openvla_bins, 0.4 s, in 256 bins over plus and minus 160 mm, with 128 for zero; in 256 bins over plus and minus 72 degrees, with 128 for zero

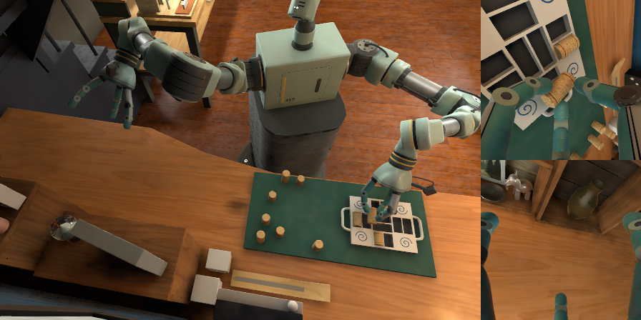R -380 -129 768, -38 92 7, -88 -39 29, 142, tips 0 -82 147, 71 41 147, -71 41 147. L 385 146 780, -22 88 42, 3 44 -90, 27, tips 0 26 147, 18 -10 148, -16 -9 147. Base. Camera 849, -5 -50 -87

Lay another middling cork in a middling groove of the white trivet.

128 128 128 128 128 128 255 128 128 128 128 128 128 128 128 128 125 136 137 126 129 127 22 128 128 128 128 128 128 128 128 128 128 128 128
